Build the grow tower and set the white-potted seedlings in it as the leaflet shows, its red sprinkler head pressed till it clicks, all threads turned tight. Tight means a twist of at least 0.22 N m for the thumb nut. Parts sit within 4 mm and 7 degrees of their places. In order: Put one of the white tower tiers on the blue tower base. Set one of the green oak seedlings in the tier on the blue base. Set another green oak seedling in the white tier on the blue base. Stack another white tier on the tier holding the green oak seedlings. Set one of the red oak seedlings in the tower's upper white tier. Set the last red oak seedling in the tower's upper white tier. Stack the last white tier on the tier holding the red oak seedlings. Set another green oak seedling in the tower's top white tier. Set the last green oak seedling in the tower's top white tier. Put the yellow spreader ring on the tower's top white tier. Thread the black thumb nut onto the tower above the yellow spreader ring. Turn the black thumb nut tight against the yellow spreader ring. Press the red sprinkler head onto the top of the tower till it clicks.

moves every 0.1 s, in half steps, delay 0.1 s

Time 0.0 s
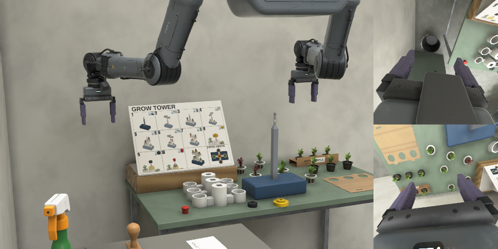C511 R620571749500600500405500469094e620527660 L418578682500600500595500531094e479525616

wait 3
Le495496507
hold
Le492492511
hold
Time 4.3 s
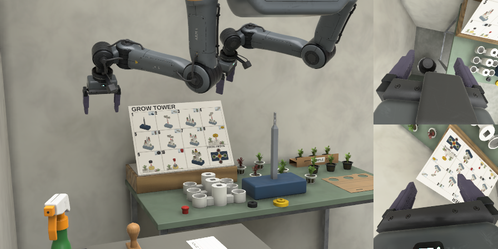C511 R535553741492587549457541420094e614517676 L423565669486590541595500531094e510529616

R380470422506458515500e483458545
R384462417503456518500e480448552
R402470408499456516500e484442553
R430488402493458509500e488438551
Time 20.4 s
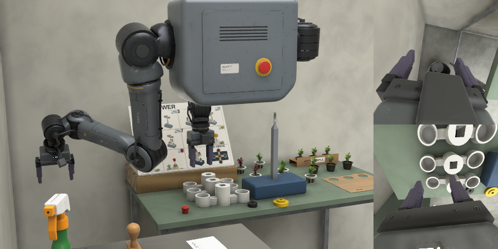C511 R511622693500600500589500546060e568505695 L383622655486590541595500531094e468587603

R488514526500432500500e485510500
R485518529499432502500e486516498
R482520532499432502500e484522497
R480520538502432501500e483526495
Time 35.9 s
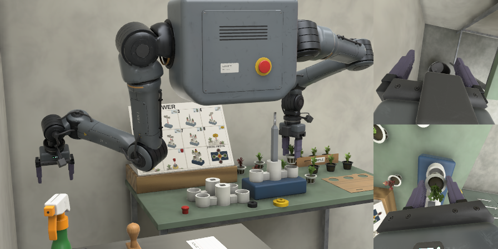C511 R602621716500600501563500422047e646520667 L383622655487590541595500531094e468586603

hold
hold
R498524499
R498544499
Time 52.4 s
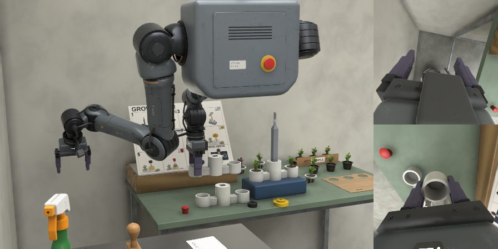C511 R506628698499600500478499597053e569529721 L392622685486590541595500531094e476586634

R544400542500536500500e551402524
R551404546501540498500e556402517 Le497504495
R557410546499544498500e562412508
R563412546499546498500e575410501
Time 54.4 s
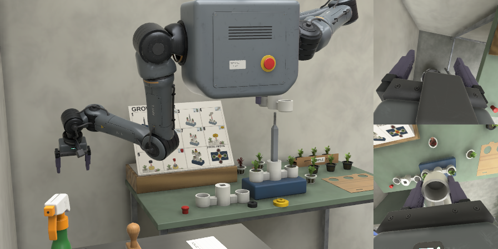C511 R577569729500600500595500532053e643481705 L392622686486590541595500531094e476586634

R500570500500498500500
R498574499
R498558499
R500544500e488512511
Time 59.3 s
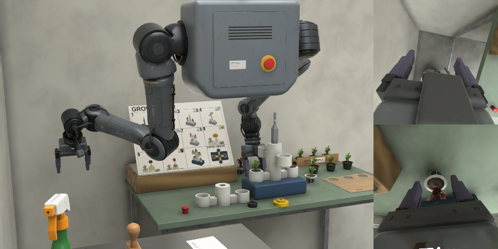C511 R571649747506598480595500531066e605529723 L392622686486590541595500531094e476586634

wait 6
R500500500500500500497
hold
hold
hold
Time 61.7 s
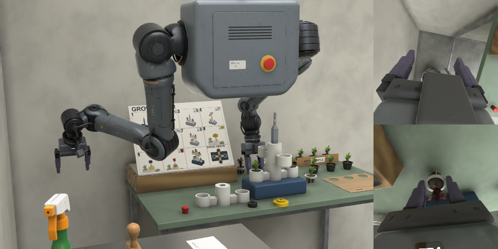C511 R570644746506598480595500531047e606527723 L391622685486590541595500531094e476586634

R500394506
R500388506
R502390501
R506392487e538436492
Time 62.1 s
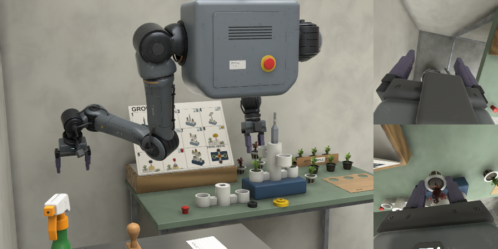C511 R571621748506598481595500531047e614514724 L392622686486590541595500531094e476586634

R512402468498498499500
R522428442e548448479
R525458424e551460476
R524490428498498499500e542486479
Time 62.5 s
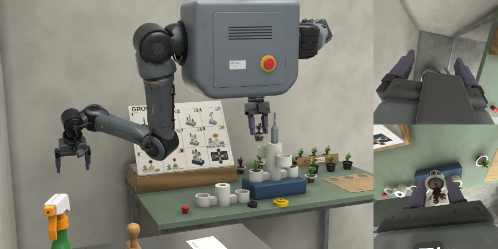C511 R574602738506598481595500532047e624501720 L392621686486590541595500531094e476586634

R517510442e529504486
R507512469
R500504492500500500500
R499500502
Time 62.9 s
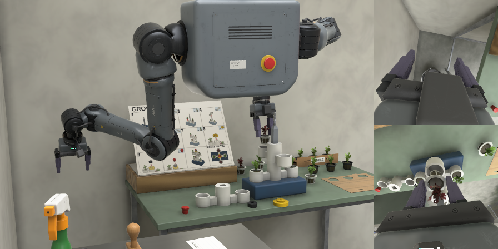C511 R577603728507598480595500533047e631500717 L392622685486590541595500531094e476586634

hold
hold
R500522500
R500542500
R501542498
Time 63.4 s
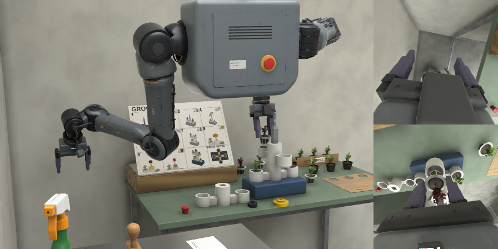C511 R577605729507598481595500533047e631501717 L392622686486590541595500531094e476586634

R500530500
R502520501
R500512500500500500519
R500506500
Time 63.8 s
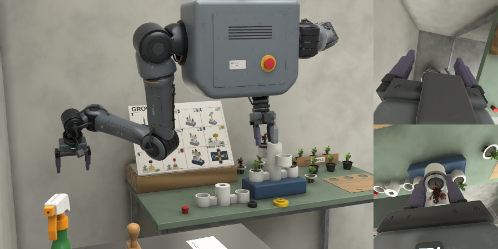C511 R577612729507598480595500533047e629504718 L392622686486590541595500531094e476586634

R500502500
R500502500
hold
hold
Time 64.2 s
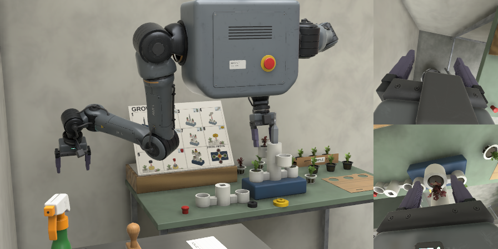C511 R577613728507598480595500533066e629505718 L392622686486590541595500531094e476586634

hold
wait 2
R499464502
R498430506502504501500
R491428531504524501500
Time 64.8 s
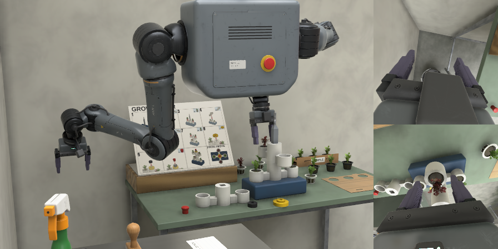C511 R577608729507598481595500532066e630504718 L391622685486590541595500531094e476586634

R483446556508546502500
R475472576510560501500e488488505
R472498586511566499500
R470528593513568498500
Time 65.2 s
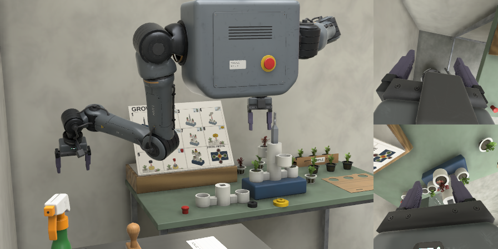C511 R573598742500599486600500496066e631499717 L392622686486590541595500531094e476586634

R471552596513570498500
R470568595511570497500
R466580592510570495500
R465588583508568494500
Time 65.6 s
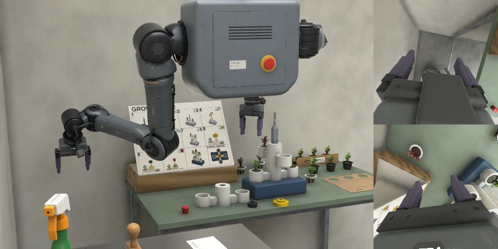C511 R566610763497600495584500446066e620506722 L392622686486590541595500531094e476586634

R466588573506566493500
R471576556506554495500
R478558537505540497500
R488532519502522499500
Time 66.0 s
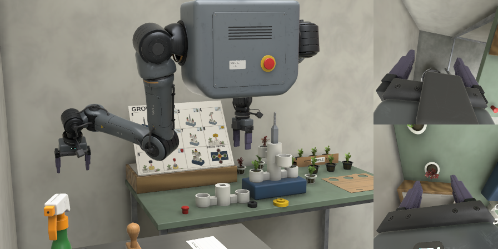C511 R559628778500600499549500413066e597523725 L391622686486590541595500531094e476586634

R496512505
hold
hold
R500534500
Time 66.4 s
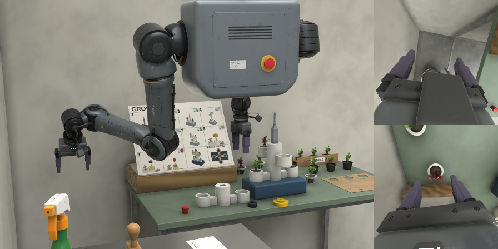C511 R559630779500600500547500412066e595524725 L392622686486590541595500531094e476586634

R499568502
R499578498
R498568499
R501552502
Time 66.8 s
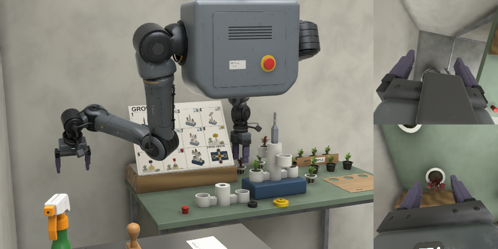C511 R559643779500600499547500412066e588532723 L391622685486590541595500531094e476586634

R499536502
R500518500
hold
R501500502
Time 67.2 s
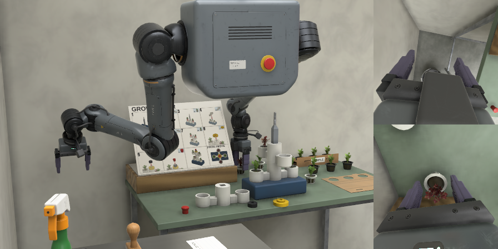C511 R558650779500600500547500412066e581539720 L392622685486590541595500531094e476586634

R501500502500498500487
hold
hold
hold
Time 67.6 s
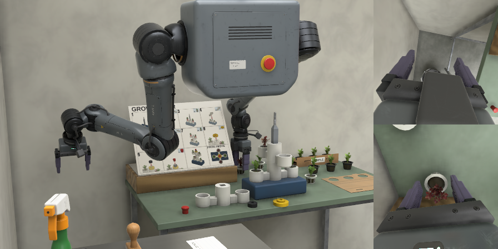C511 R559650779500600500548500412066e580540720 L392622686486590541595500531094e476586634

hold
hold
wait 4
R500500500500502500497
hold
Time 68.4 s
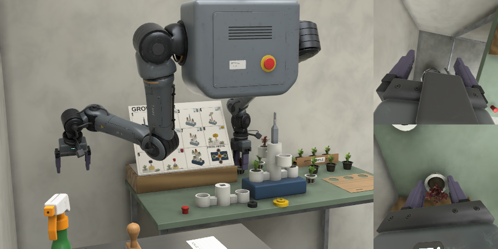C511 R559650779500600500548500412053e580540720 L392622686486590541595500531094e476586634

hold
hold
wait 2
R500500500500498500497
hold
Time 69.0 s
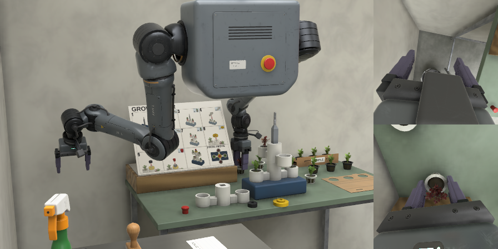C511 R559650779500600500547500412049e580540720 L392622686486590541595500531094e476586634

hold
hold
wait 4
R502462494500504500500e552456522
R503424484500510500500e595428532
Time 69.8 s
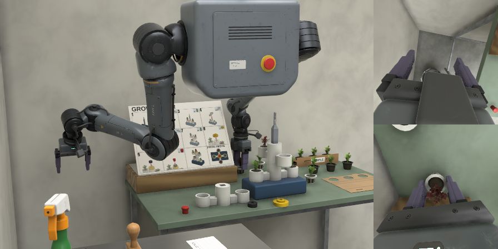C511 R558647778500600500547500412047e584536722 L391622685486590541595500531094e476586634

R512406466500522500500e620438517
R514410439500536500500e622454503
R501412421500542500500e604456495
R482420407500546500500e576462491
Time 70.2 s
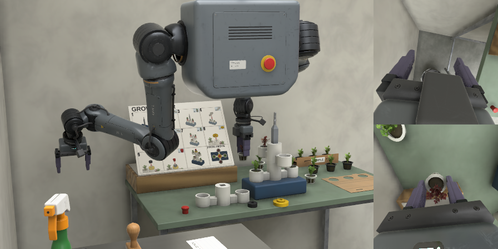C511 R561629769500600501528500404047e604526724 L392622686487590541595500531094e476586634

R460430403498546501500e543474494
R446440402498544501500e515478500
R435448403498544499500e487468509
R429452408498546499500e462456516
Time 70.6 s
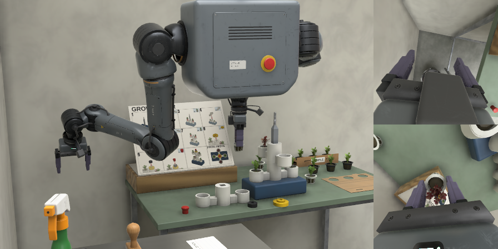C511 R552615748500600501495501400047e615520723 L392622686486590541595500531094e476586634

R439464423498540499500e458462515
R451474441498532499500e461466511
R470486466498520499500e473478507 Le501500498
R489494488e491490502
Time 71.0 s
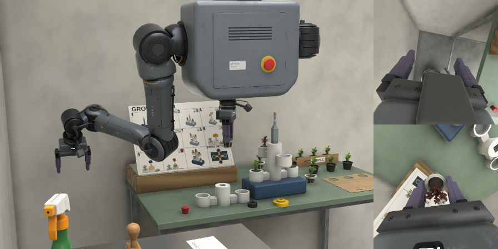C511 R539607733500600501468501405047e607512726 L392622685486590541595500531094e476586633

hold
hold
hold
hold
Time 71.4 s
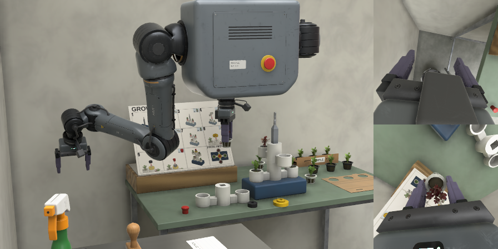C511 R539607733500600500467500406047e606510726 L392622686486590541595500531094e476586634

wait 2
B499500500
B497500500
B495500500
B494500500
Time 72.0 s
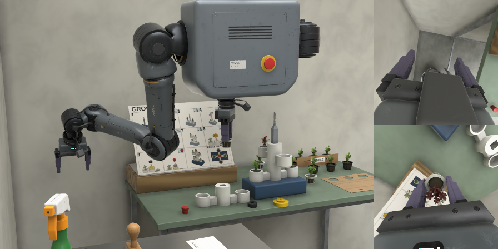C511 R539607732500600500467500406047e606510725 L392622685486590541595500531094e477586633

B493500500
B492500500
B491500500
B490500500
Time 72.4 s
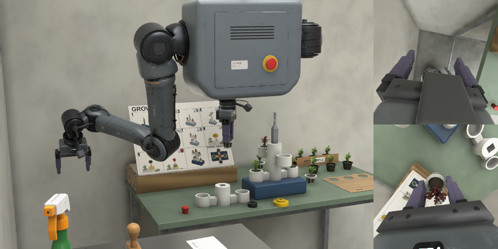C511 R540607729500600500467500406047e607510723 L393622682486590541595500531094e477586630

B490500500
B490500500
B490500500
B491500500
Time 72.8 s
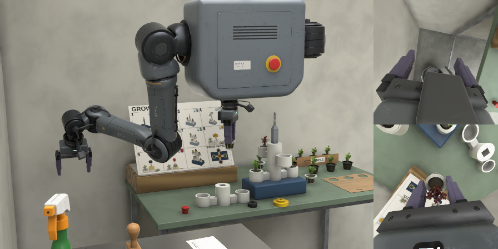C511 R541607725500600500467500406047e608510718 L394622678486590541595500531094e479586626

B491500500
B492500500
B493500500
B495500500
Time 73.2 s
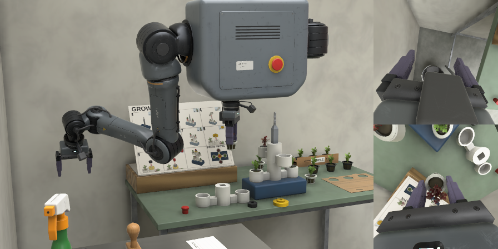C511 R543607721500600500467500406047e610510715 L395622674486590541595500531094e480586623

B496500500
hold
B499500500
B499500500
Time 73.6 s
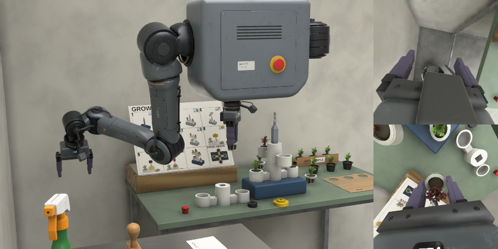C511 R543607720500600500467500406047e610510713 L396622672486590541595500531094e481586621

B498500500
B496500500
B495500500
B493500500
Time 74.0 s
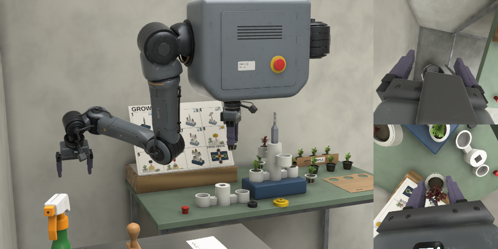C511 R543607719500600500467500406047e610510712 L396622672486590541595500531094e481586620

B492500500
B492500500
B491500500
B490500500
